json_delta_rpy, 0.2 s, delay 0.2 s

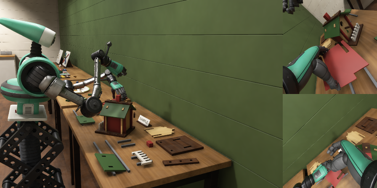R 543 3 360, 46 76 -46, 71 -63 -33, 27, tips 15 25 124, 23 68 125, 6 68 125, -10 40 66, -21 39 60. L 570 122 136, 15 -19 -97, -7 98 -20, 96, tips 15 25 117, 21 -112 121, 4 -110 124, -12 -109 121, -28 -103 103. Base. Camera -7 -1483 576, 42 88 -23, 90 -43 2

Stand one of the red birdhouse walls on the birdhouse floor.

{"left": {"position": {"x": 7.7, "y": 0.7, "z": 25.2}, "rotation": {"roll": -5.7, "pitch": -4.6, "yaw": 2.1}}}
